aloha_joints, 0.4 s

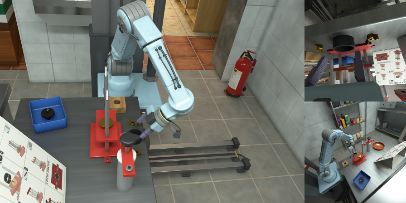R joints -1 30 27 107 -75 88 117, 511 53 56, 1 -61 -79, 100 2 0, 68. Torso joints 359. Camera 1186 -103 804, -74 19 -65, 16 98 11
[-0.010, 0.532, 0.480, 1.870, -1.313, 1.539, 2.034, 0.95, 0.359]

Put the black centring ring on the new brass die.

[0.002, 0.548, 0.473, 1.890, -1.318, 1.500, 2.066, 0.95, 0.359]
